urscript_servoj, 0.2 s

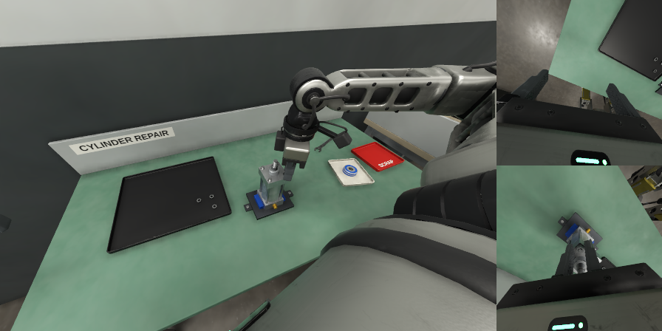R joints 115 81 -114 135 -87 88 10, 299 -294 157, 0 1 -100, -69 73 0, 20. L joints -31 133 36 112 123 -74 42, 395 257 253, 0 0 -100, 0 -100 0, 110. Torso joints 451. Base. Head -33 45. Camera 108 -44 477, 59 -39 -71, -54 -84 0
servoj([2.0112, 1.4179, -1.9909, 2.3624, -1.5117, 1.5300, 0.1721]) # right
rq_move(208) # right
servoj([-0.5472, 2.3258, 0.6266, 1.9469, 2.1453, -1.2995, 0.7288]) # left
rq_move(0) # left
set_torso([0.451])
set_base([0.000, 0.000, 0.0000])
set_head([-0.5753, 0.7838])

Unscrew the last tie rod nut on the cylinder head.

servoj([2.0431, 1.4082, -2.0281, 2.3707, -1.5121, 1.5230, 0.6777]) # right
servoj([-0.5487, 2.3260, 0.6261, 1.9474, 2.1442, -1.2977, 0.7294]) # left
set_head([-0.5735, 0.7837])
